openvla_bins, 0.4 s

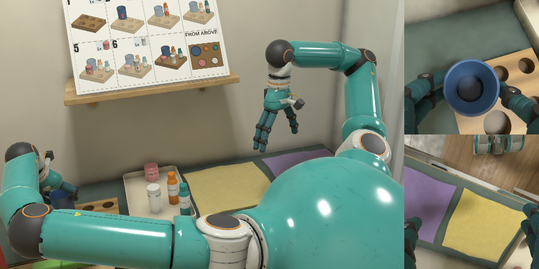R 210 7 1108, 6 91 42, -77 31 -56, 126, tips 0 -75 146, 12 74 147, -12 74 147. L -401 179 1133, 10 54 84, 99 -2 -11, 56, tips 0 37 145, 12 -36 147, -12 -36 147. Base. Camera 703, -6 -91 -42

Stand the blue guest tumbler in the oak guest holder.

128 128 128 128 128 128 255 128 128 128 128 128 128 128 128 128 128 135 131 128 128 128 84 128 128 128 128 128 128 128 128 128 128 128 128
